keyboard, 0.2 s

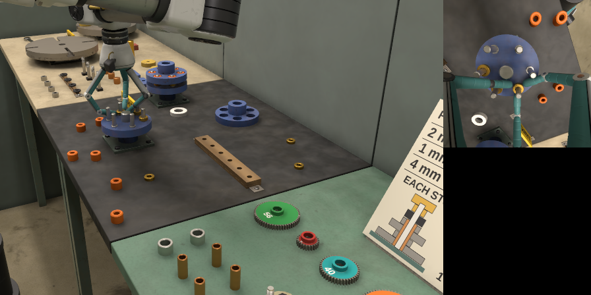R -243 486 1131, 0 100 0, -86 0 51, 24, tips 0 -17 166, 17 9 167, -16 9 167. Base. Camera 524, 0 44 90, 100 -1 0

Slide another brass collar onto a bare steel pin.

> r2 z5 thumb 0 -4 0 middle -1 1 0
